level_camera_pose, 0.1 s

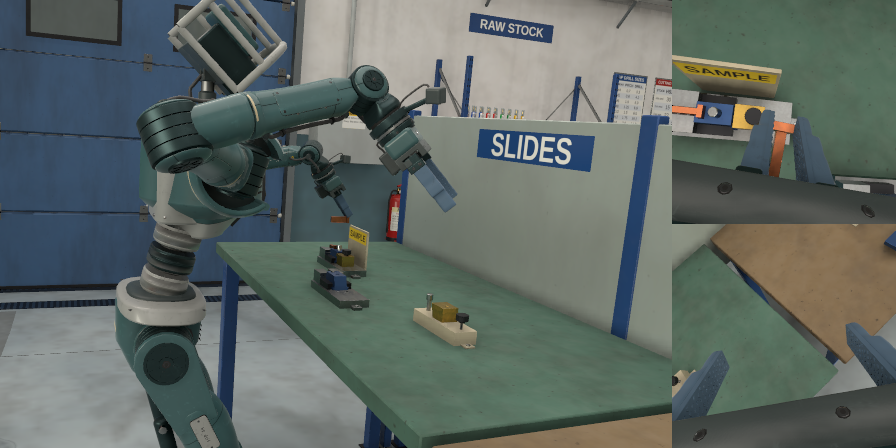R 179 101 995, 67 73 -11, -20 3 -98, 110. L 51 259 1907, 56 81 16, 28 0 -96, 19. Base. Camera 451, 1 15 99, 100 -7 0
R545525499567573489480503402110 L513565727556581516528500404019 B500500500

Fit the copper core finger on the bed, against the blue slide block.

L512565721557582508513500401000
